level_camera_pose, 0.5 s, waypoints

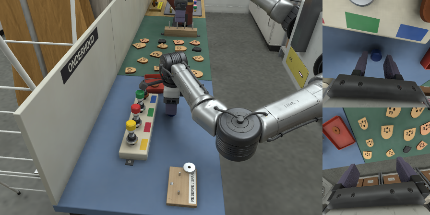R 86 366 1125, 0 100 0, 10 0 99, 94. L 43 572 751, 0 100 0, 11 0 99, 42. Camera 608, 1 61 79, 100 -1 0
R522591531500600500510500599094 L511643438500600500511500599042

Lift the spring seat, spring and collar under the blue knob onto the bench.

R521591531 L488619451
